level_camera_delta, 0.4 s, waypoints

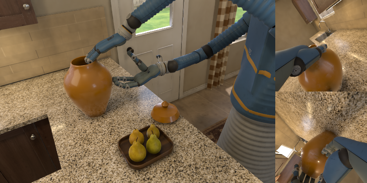R -125 498 1047, -77 -59 -24, -56 80 -19, 154, tips 26 -17 196, 37 167 198, 7 168 200, -22 168 194. L -223 489 1029, -16 99 -4, 94 17 29, 0, tips 106 -152 127, 41 -130 167, 8 -136 178, -24 -126 169. Camera 756, -4 54 84, 100 7 0

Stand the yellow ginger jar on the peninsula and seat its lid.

R495488498501500500500t500500500i500500500m500500500r500500500 L503477501498500500500t499501500i500502500m500500499r500500500
